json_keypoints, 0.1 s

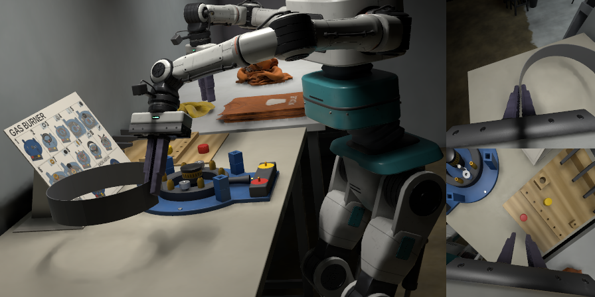R 331 -368 177, 0 0 -100, 19 -98 0, 27. L 657 268 141, 38 42 -83, 74 -67 0, 6. Base. Camera 867 1586 587, -26 -92 -28, -94 31 -14
{"right": {"points": [331.0, -368.6, 297.4, 326.5, -345.2, 177.4, 335.7, -391.5, 177.3]}, "left": {"points": [612.0, 217.1, 239.9, 666.8, 258.8, 140.7, 647.2, 276.4, 140.8]}, "base": [0.0, 0.0, 0.000]}

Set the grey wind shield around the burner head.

{"right": {"points": [330.3, -368.8, 297.4, 325.9, -345.4, 177.4, 335.1, -391.7, 177.4]}, "left": {"points": [566.9, 183.2, 242.2, 621.9, 223.3, 142.9, 607.4, 237.4, 142.6]}, "base": [0.0, -0.1, 0.000]}
